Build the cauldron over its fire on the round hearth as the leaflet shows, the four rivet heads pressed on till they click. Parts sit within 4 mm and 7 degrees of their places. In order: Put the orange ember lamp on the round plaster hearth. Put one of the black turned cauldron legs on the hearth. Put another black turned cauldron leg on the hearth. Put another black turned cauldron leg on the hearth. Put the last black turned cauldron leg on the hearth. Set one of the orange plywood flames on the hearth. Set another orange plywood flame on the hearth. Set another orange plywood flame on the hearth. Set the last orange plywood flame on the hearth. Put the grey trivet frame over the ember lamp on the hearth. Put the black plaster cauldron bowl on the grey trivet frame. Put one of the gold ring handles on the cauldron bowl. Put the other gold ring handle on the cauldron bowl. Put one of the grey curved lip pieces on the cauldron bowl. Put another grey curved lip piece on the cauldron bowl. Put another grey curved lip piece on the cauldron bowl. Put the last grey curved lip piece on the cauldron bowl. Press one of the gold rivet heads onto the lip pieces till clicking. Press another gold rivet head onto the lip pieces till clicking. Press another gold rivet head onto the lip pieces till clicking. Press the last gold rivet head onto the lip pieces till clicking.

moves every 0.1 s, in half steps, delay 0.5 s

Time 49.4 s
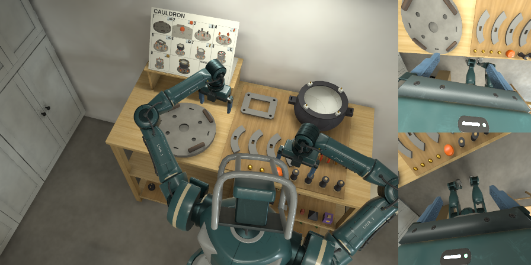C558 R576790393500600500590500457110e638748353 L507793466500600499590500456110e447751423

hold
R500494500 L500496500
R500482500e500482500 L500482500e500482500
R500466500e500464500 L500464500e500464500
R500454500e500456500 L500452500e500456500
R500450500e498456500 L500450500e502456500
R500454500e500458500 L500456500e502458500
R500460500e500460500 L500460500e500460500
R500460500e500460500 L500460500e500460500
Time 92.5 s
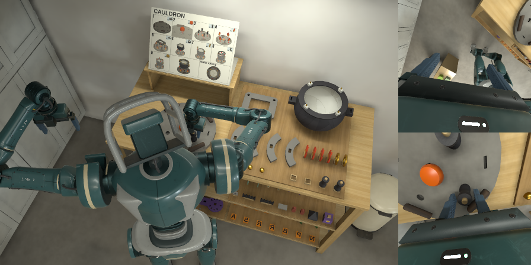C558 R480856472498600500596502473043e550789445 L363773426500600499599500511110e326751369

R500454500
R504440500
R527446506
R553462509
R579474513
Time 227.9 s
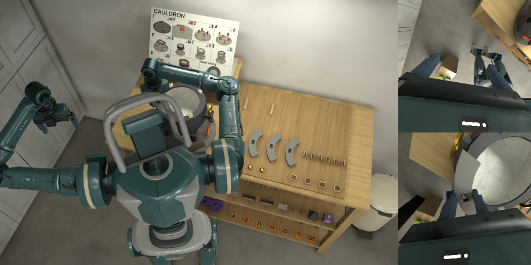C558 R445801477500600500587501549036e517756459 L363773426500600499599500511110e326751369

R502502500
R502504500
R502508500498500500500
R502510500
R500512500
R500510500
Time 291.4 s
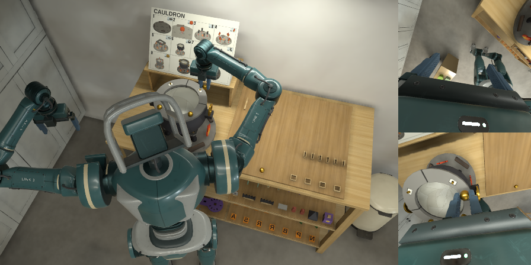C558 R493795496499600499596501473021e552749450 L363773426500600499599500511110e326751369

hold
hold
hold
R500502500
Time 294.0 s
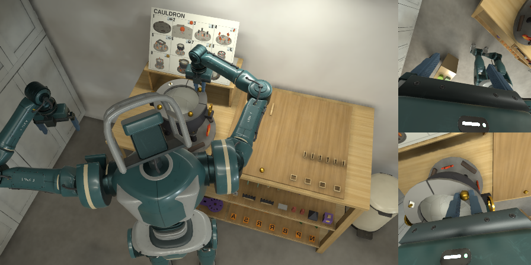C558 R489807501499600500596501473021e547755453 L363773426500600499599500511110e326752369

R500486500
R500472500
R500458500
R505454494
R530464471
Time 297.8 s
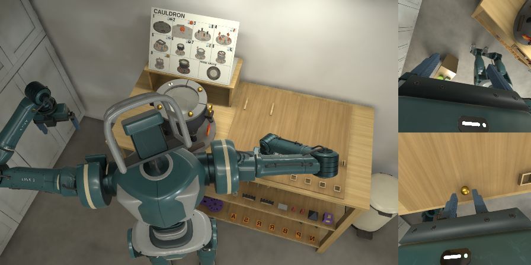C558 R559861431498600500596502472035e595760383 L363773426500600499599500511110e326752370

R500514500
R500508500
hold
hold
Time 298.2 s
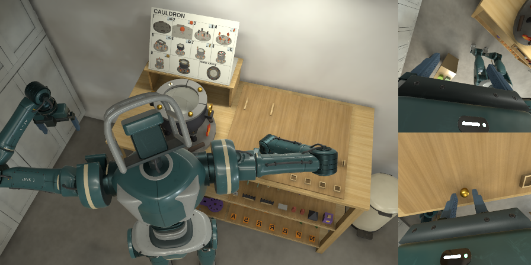C558 R559864431499600499596501473035e594761386 L363773426500600499599500511110e326752370

R500500500500500500465
hold
hold
hold
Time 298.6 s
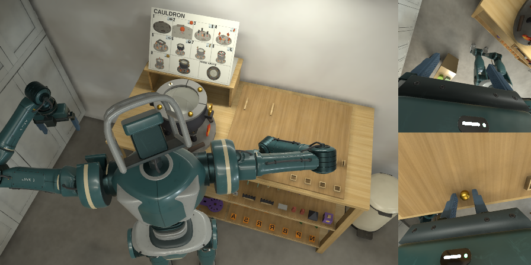C558 R559867431499600499596501473035e594762388 L363773426500600499599500511110e326752370

hold
hold
R500486500
R498470502
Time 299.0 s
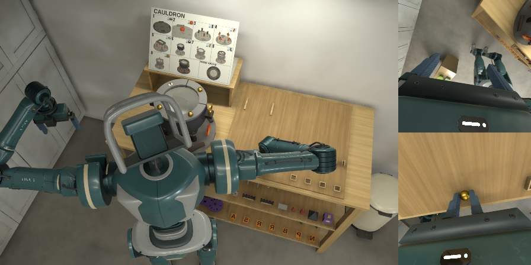C558 R559867431499600499596501473022e594762388 L363773426500600499599500511110e326752370

R487446511
R476428520
R461418532
R449418541
R442420547
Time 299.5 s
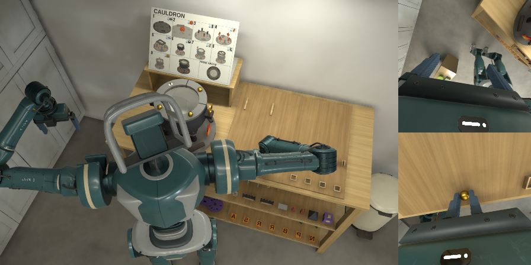C558 R559865431499600499596501473021e594762387 L363773426500600499599500511110e326752370

R438420550
R438422548500502502500
R438422548
R438424548e481494578 Le500502500
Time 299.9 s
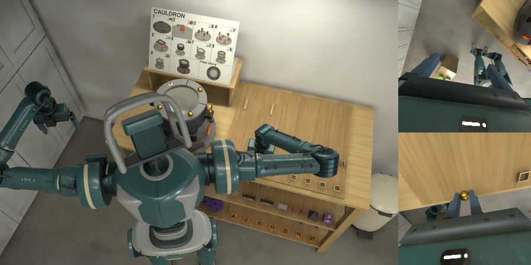C558 R552849437499600499596501473021e595760384 L363773426500600499599500511110e326752370

R438424550
R436424550
R436428548
R432432552
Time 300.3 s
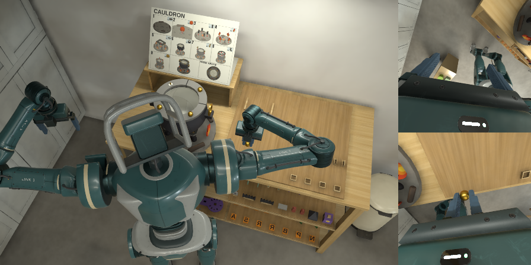C558 R539831447499600499596501472021e593762395 L363773426500600499599500511110e326752370

R429438556
R425446559e441470579
R423452559
R421460561
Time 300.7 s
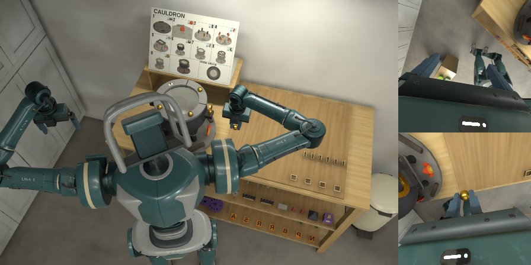C558 R525815458499600499596501472021e588760412 L363773426500600499599500511110e326752370

R417468563
R415476564
R415484564
R413490566
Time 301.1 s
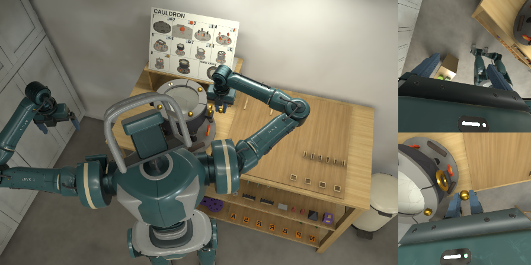C558 R510801470499600499596500473021e577755431 L363773426500600499599500511110e326752370

R413496566e405488538
R414500568
R416502568
R417510565502498500500
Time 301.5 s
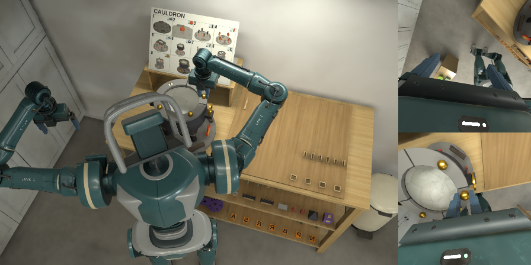C558 R491795484499600498596500472021e559750446 L363773426500600499599500511110e326752370

R423516561
R440528547
R461536532
R483534517
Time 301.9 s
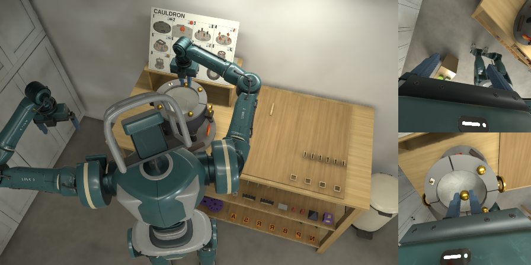C558 R472793499499600498596500472021e536748456 L363773426500600499599500511110e326752370

R497526506
R502514502
hold
hold
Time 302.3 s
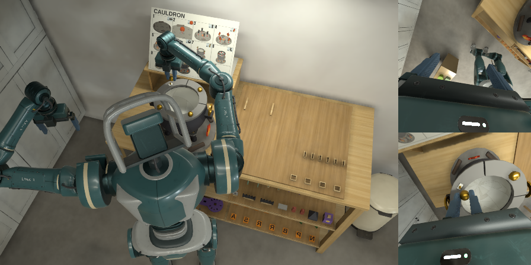C558 R457798510499600498596500473021e512750458 L363773426500600499599500511110e326752370

hold
hold
R500504500
R498508498
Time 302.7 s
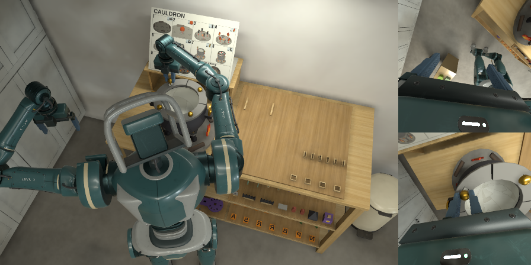C558 R455802511499600499596501473021e508753458 L363773426500600499599500511110e326752370

R498510498
R498510500
R500512500
R500512500
R500510500
R500510500
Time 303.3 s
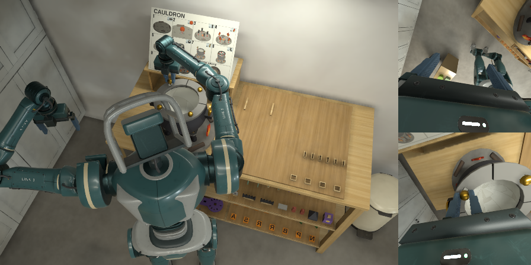C558 R455803511499600499596501473021e508753458 L363773426500600499599500511110e326752370

R500512500
R500512500
R500518500500500500500
R500522500
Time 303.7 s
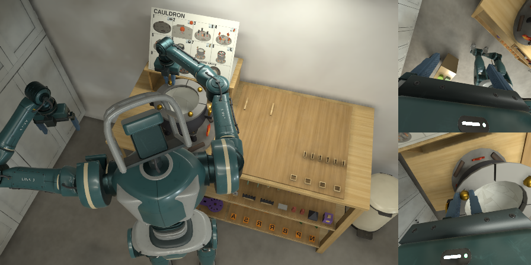C558 R455806511499600499596501473021e508755458 L363773426500600499599500511110e326752370

R500502502
hold
hold
hold
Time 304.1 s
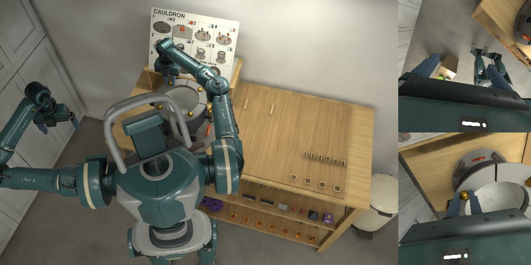C558 R455807511499600499596501473021e508755458 L363773425500600499599500511110e326752370

hold
R500502502500500500514
hold
hold
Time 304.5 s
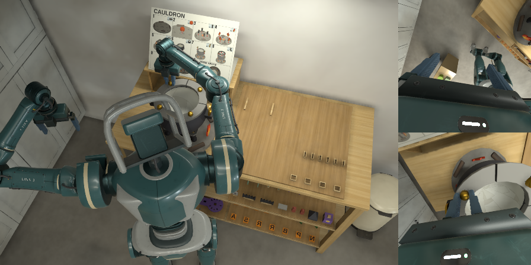C558 R455807511499600499596501473021e508756458 L363773426500600499599500511110e326752370

hold
hold
hold
R500486500
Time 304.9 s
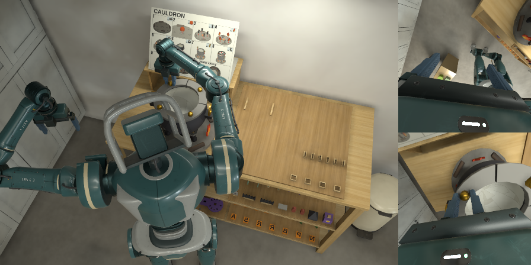C558 R455807511499600499596500473031e508756458 L363773426500600499599500511110e326752370

R500470500
R500456500
R506450495500500500540
R542454478500500500540
R581464461500500500540e616480500
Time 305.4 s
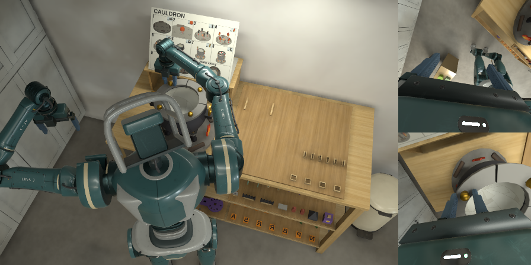C558 R455807511499600499596501473035e508756458 L363773426500600499599500511110e326752370

R598472453500500500540e628484491
R600476449498500500540e621492482
R596478450498500500540e610498474
R598480449498500500537e604498467
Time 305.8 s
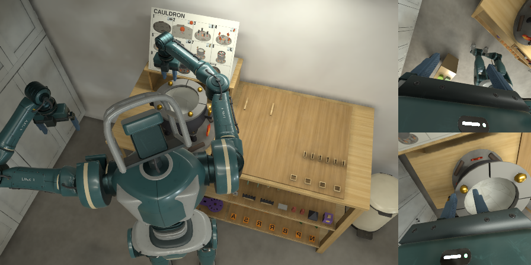C558 R456797510499600499596501474042e508752458 L363773426500600499599500511110e326752370

R598482449e599498459
R598482449e592498454
R598480451
R598482451
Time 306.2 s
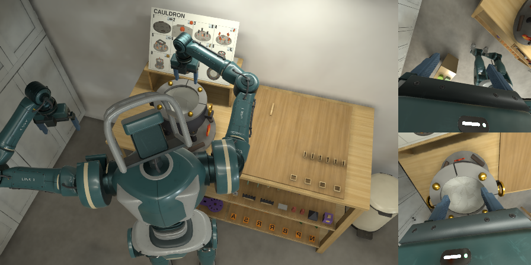C558 R478791500499600500596501474078e534748456 L363773426500600499599500511110e326752370

R600482449
R598480449
R598484449
R596488450
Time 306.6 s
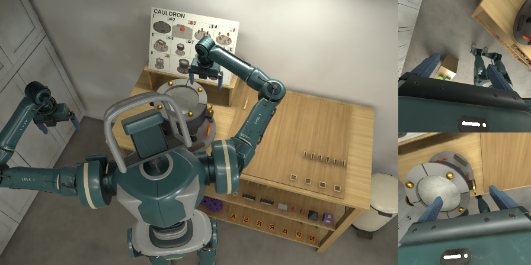C558 R499786489499600500596501474110e556748447 L363773426500600499599500511110e326752370

R587496456
R569508466
R546516476
R523520488
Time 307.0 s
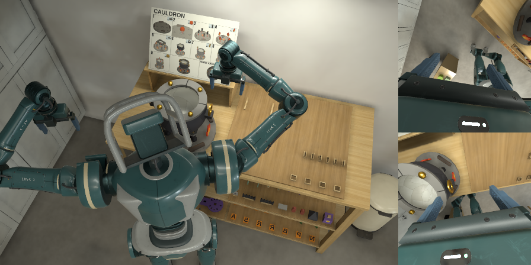C558 R520782478499600500596501474110e574750433 L363773426501600499599500511110e326752370

R508514495
hold
R500500500
hold
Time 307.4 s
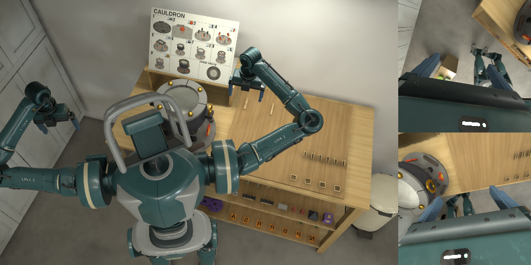C558 R538782469499600500596501473110e585753419 L363773426500600499599500511110e326752370

hold
hold
hold
hold
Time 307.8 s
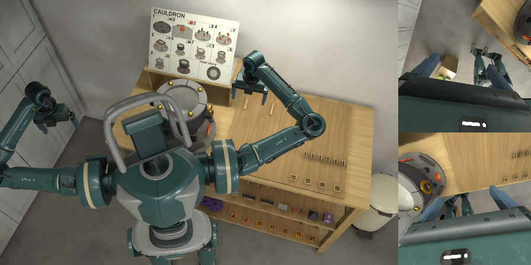C558 R539785468499600499596501474110e587754415 L363773426500600499599500511110e326752370

hold
hold
hold
hold
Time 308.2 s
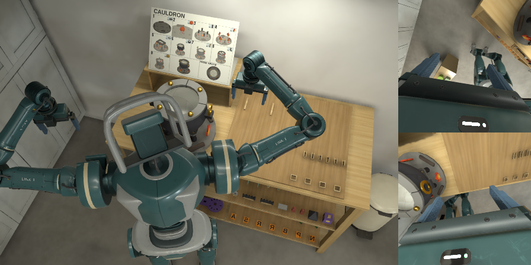C558 R539785468499600499596501474110e587754415 L363773426500600499599500511110e326752370

hold
hold
hold
hold
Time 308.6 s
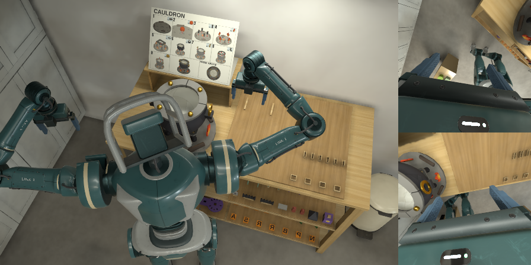C558 R539785468499600499596501474110e587754415 L363773426500600499599500511110e326752370

done
